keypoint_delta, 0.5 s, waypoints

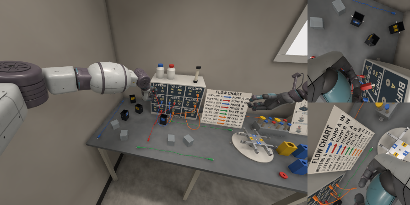R 573 394 558, -91 27 33, 35 91 23, 7, tips 24 39 133, 26 78 136, 8 55 93. L 12 437 729, 67 41 61, 48 -87 6, 0, tips 24 -48 133, 28 -65 136, 9 -54 88. Base. Camera 1536, 0 58 82, 100 0 0

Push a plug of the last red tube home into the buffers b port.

R500500500502505501499496499t500499500i500500500m500499500 L533538544548485430549495430t501496498i501504498m500500500 B500500500
